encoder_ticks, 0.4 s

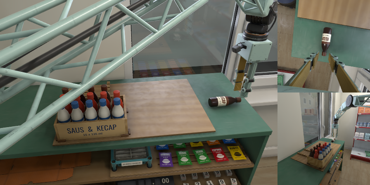R joints 48 74 46 0 61 41, 746 -792 83, 0 0 -100, 100 3 0, 47. Torso joints 225. Base. Camera -77 -256 647, 83 -7 -55, -10 -99 -2
2592,2886,2570,2046,2737,2512,47,225,0,0,2048

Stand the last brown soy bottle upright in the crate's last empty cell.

2590,2913,2559,2045,2718,2515,47,225,0,0,2048
